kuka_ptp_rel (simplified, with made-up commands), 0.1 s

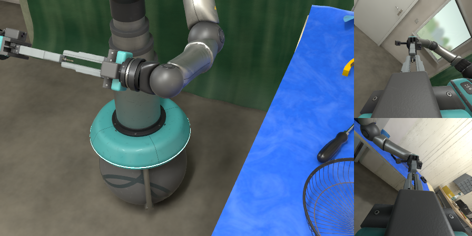R joints 72 44 -97 90 6 44 21, 419 43 208, -1 100 0, 75 1 66, 6. L joints 24 24 -3 87 113 -88 -17, 417 69 209, 0 -100 -1, -60 -1 80, 13. Torso joints 186. Camera 1119 605 823, -68 -28 -68, -36 93 -2

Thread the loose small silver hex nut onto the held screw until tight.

R: PTP_REL {A1 -1.83, A2 0.15, A3 3.00, A4 0.29, A5 -3.38, A6 -0.28, A7 -9.78}
R: GRIP(0.0)
L: PTP_REL {A1 -0.14, A2 1.18, A3 -1.18, A4 0.28, A5 1.25, A6 1.41, A7 11.87}
